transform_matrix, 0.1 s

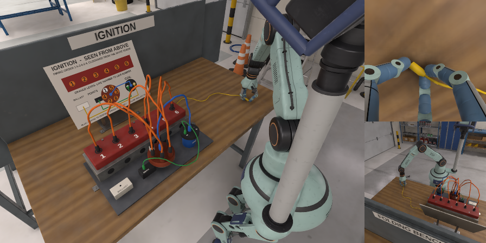R 281 -446 858, 2 0 -100, 99 15 2, 18, tips 0 -34 147, 7 3 147, -8 4 147. Base. Camera -6 593 1621, 43 -58 -69, -80 -60 1
matrix: -0.152 0.988 0.021 0.281 0.988 0.152 0.001 -0.446 -0.002 0.021 -1.000 0.858; gripper: 0.018; thumb: 0.000 -0.034 0.147; index: 0.007 0.003 0.147; middle: -0.008 0.004 0.147
base: 0.000 0.000 0.000

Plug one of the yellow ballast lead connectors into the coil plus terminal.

matrix: -0.152 0.988 0.022 0.281 0.988 0.152 0.002 -0.446 -0.001 0.022 -1.000 0.857; gripper: 0.000; thumb: 0.000 -0.030 0.146; index: 0.000 0.002 0.144; middle: -0.001 0.001 0.144
